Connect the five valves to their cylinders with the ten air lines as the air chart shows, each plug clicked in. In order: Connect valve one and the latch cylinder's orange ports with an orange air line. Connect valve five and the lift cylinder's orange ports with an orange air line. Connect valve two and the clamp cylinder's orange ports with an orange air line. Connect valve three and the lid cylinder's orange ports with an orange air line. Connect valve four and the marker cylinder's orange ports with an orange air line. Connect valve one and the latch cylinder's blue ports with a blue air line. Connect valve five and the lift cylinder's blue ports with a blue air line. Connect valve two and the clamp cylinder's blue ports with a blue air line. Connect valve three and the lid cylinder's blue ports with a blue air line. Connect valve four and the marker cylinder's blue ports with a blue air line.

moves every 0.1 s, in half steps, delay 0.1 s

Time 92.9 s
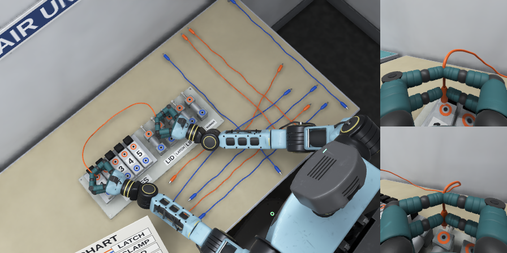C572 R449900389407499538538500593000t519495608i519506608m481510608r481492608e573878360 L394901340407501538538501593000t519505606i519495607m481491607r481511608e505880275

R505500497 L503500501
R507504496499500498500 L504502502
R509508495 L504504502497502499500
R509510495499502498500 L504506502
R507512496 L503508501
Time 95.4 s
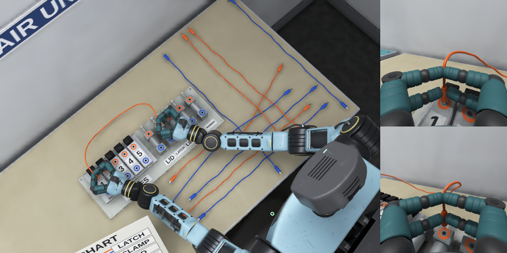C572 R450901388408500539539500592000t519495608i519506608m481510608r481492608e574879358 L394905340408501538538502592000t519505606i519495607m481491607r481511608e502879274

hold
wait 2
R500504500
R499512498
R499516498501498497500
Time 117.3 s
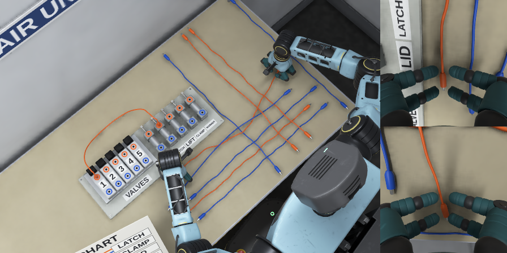C572 R563925443499600499427500569013t519486609i519515609m481514609r481486609e624848401 L467925342501600501572500431013t519515609i519486609m481486609r481514609e486872267

hold
R501500497500492500500 L503502501500498500500
R502504496500484500500 L505504504500496500500
R504506495500478500500 L507506508500494500500
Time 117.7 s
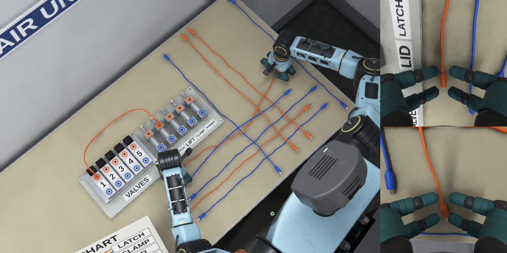C572 R563925443499600499426500567013t519486609i519515609m481514609r481486609e624848401 L467925342501600501573500431013t519515609i519485609m481486609r481514609e486872267

R504508495500476500500 L507506508500492500500
R504508495500474500500 L507504508500492500500
R504508495501476502500 L508506507
R504512495501482502500 L505510504500496500500
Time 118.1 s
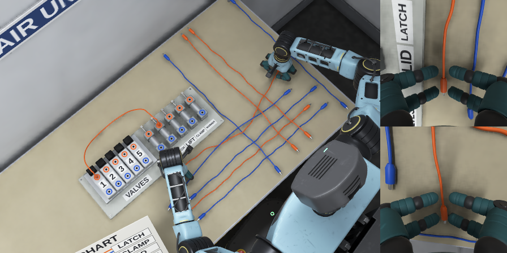C572 R563926442499600499419500558013t519486609i519515609m481514609r481486609e623848401 L468927344501600501575500434013t519515609i519485609m481486609r481514609e487872269

R502516496 L503518501
R501520497 L502520499
R501520497 L501520497
R499518498 L499518498
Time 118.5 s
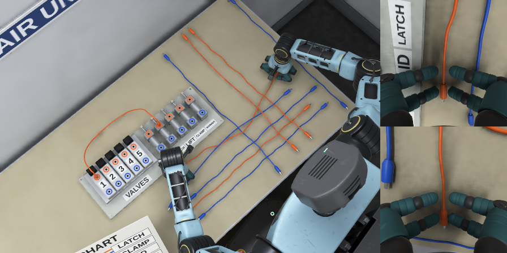C572 R564929442498600499414499552013t519486609i519515609m481514609r481486609e623849400 L468929345501600501576500435013t519515609i519486609m481486609r481514609e488873270

R499512498 L499514498
R497510499 L497512499
R494510501m500501501r500499501 L497512502
hold
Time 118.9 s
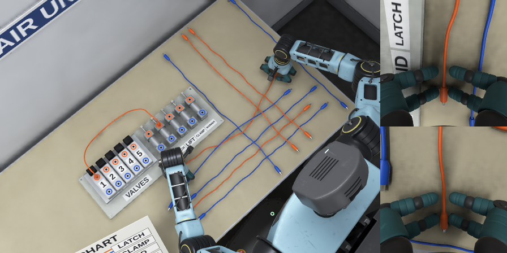C572 R564931442498600499414499552013t519486609i519515609m481514608r481486608e622850400 L468931345501600501576500435012t519514609i519486609m481486608r481514608e488873271

Lm500499501
Rr500499502 L497510502
Ri500500501 Li500499501m500499502
Rt500499501m500502502 Lr500501502
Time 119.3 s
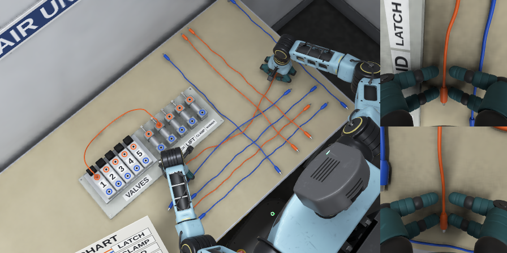C572 R563931442498600499414499552012t519486608i519514608m481514608r481486608e621850400 L468931345501600501576500435012t519514608i519486608m481486608r481514608e488872271

Lt500500501
Rr500499503 Lm500498502
Ri500501501
Rt500500502m500503503 Lm500498503
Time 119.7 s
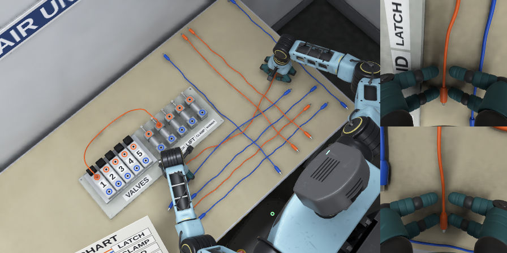C572 R563931442498600499414499552012t519485609i519514609m481514608r481485608e621850400 L468931345501600501576500435012t519514609i519486608m481486608r481514608e488872271

Li500498502r500501503
Rt500504501i500496501m500497502r500504502 Lt500496501i500504501m500503502r500496502
Rt500505500i500495500m500496501r500504501 Lm500504501r500496501
Rt500505500i500495500m500495500r500505500 Lt500495500i500505500m500505500r500495500
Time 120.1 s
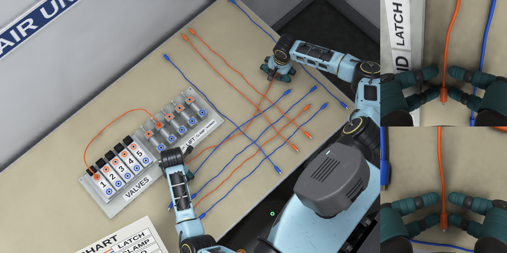C572 R563931442498600499414499552009t519487609i519513609m481513609r481487609e621850400 L468931345501600501576500435009t519512609i519487609m481487609r481513609e488872271

Rt500505500i500495500m500501500r500499500 Lt500495500i500505500m500499500r500501500
Rt500505500i500495500 Lt500495500i500505500
Rt500505500i500495500 Lt500495500i500505500
Rt500505500i500495500m500501501r500499501 Lt500495500
